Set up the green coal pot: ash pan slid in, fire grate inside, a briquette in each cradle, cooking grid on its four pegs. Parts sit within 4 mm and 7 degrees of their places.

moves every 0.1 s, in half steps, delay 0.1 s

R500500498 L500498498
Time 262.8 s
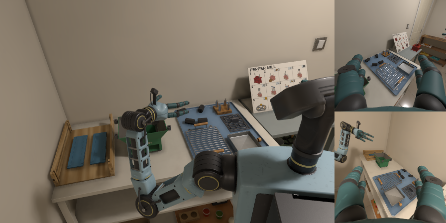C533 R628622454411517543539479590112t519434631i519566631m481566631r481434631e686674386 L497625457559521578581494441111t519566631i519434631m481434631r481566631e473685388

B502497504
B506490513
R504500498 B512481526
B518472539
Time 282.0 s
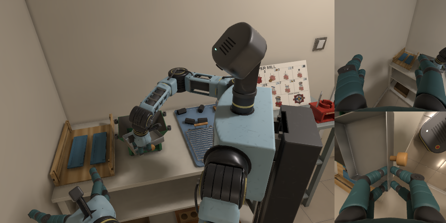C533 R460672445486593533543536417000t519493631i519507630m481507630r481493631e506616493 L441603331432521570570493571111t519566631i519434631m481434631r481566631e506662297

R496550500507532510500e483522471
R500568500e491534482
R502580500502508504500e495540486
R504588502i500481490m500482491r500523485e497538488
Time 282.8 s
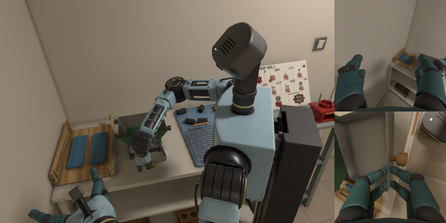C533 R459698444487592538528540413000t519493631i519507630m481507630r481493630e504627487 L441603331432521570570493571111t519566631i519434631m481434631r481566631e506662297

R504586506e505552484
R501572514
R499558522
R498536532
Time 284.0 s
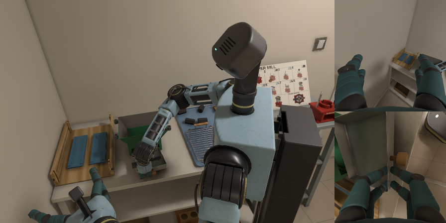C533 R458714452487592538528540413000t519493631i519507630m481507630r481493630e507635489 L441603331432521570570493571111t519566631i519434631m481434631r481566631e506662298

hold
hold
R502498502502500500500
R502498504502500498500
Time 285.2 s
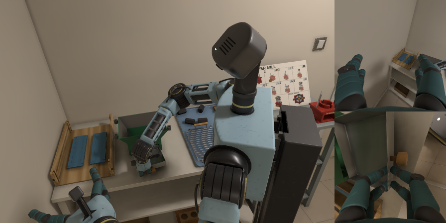C533 R457715457489592539529540413000t519493631i519507630m481507630r481493630e508635490 L441603331432521570570493571111t519566631i519434631m481434631r481566631e506662298

R501496516502506500500
R493496516502510500500
R487498515500514500500
R483498515500514500500
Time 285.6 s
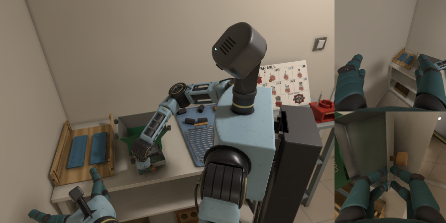C533 R456715460491591539525540412000t519493631i519507630m481507630r481493630e508635491 L441603331432521570570493571111t519566631i519434631m481434631r481566631e506662298

R485498513500512500500
R489498509502510500500
R494498506
hold
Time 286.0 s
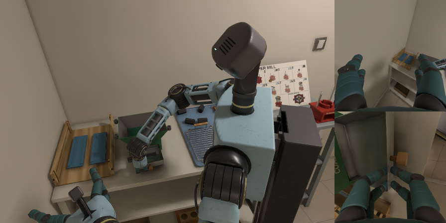C533 R454715461494591540520540411000t519493631i519507630m481507630r481493630e507635489 L441603331432521570570493571111t519566631i519434631m481434631r481566631e506662298

hold
hold
R502498504
R500498508500502500500
R495498516
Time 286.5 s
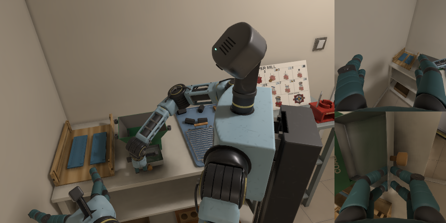C533 R453715462494591540519540411000t519493631i519507630m481507630r481493630e507635489 L441603331432521570570493571111t519566631i519434631m481434631r481566631e506662298

R493498524500504500500
R490500536
R490500546502504500500
R489502556
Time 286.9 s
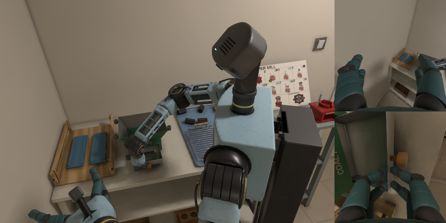C533 R451715467495592540518540410000t519493631i519507630m481507630r481493630e508635491 L441603331432521570570493571111t519566631i519434631m481434631r481566631e506662298

R491502562
R491500560
R493500554
R496500542
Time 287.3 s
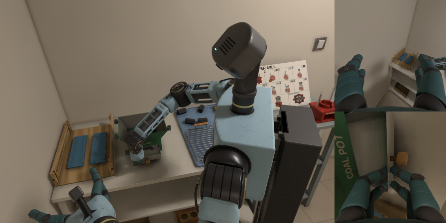C533 R449716477495591540517540410000t519493631i519507630m481507630r481493630e510634494 L441603331432521570570493571111t519566631i519434631m481434631r481566631e506662298

R499500528
hold
hold
hold
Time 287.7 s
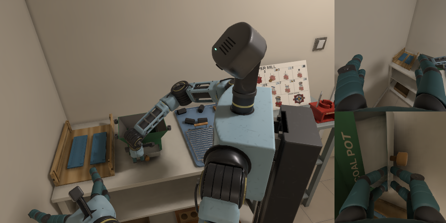C533 R449716480495591540517541410000t519493631i519507630m481507630r481493630e511634495 L441603331432521570570493571111t519566631i519434631m481434631r481566631e506662298

hold
R502498502500500500500t500511495i500486493m500486494r500518490
Rt500504498i500495498m500495498r500506497
Rt500499500i500501500m500501500r500499500
Rt500497500i500503500m500503500r500497500
Rt500495500i500505500m500505500r500496500
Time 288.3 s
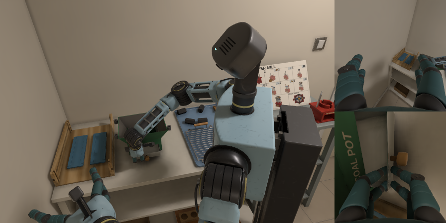C533 R449716480495591540517540410002t519491631i519509631m481508631r481490631e511634495 L441603331432521570570493571111t519566631i519434631m481434631r481566631e506662298

Rt500494500i500507500m500507500r500494500
hold
Ri500503500r500497500
hold
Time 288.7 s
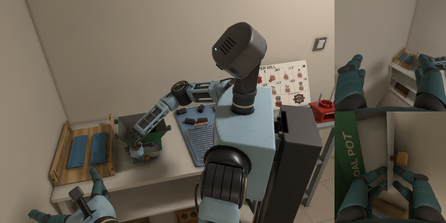C533 R449716480495591540517541410014t519485631i519515631m481515631r481485631e511634495 L441603331432521570570493571111t519566631i519434631m481434631r481566631e506662298

R502494500
R504488498
R506480494
R509474488
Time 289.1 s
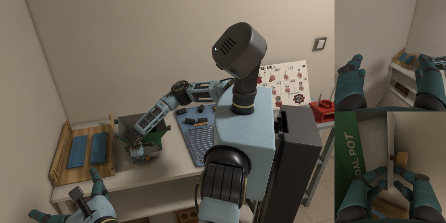C533 R449714480495591540517541410015t519484631i519515631m481515631r481485631e511634496 L441603331432521570570493571111t519566631i519434631m481434631r481566631e506662298

R515472477
R524476465498500502500
R532486454
R537498446
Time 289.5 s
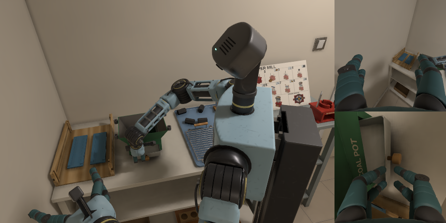C533 R452711474494592540517540410015t519484631i519515631m481515631r481485631e511632497 L441603331432521570570493571111t519566631i519434631m481434631r481566631e506662298

R537512448500500502500
R532522458
R523530475
R512532495
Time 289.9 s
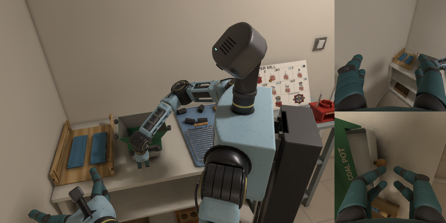C533 R457713467493591540516541410015t519484631i519515631m481515631r481485631e511634495 L441603331432521570570493571111t519566631i519434631m481434631r481566631e506662298

R505528512
R501520526
R496510536e505494510
R496502540
